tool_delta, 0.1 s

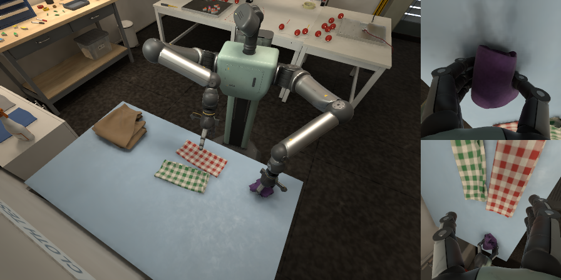R -23 840 633, -11 93 -36, 27 38 89, 126, tips 0 -76 145, 23 74 146, 0 74 147, -23 74 146. L 288 999 434, -2 100 -2, -77 -3 -63, 59, tips 0 44 145, 23 -32 147, 0 -32 147, -23 -34 147. Base. Camera 1824, 0 80 60, 100 0 0

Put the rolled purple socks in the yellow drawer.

R500500500500500500499t500499500i500500500m500500499r500500500 L500500500500500500489t500490500i500503500m500502500r500504500 B500500500
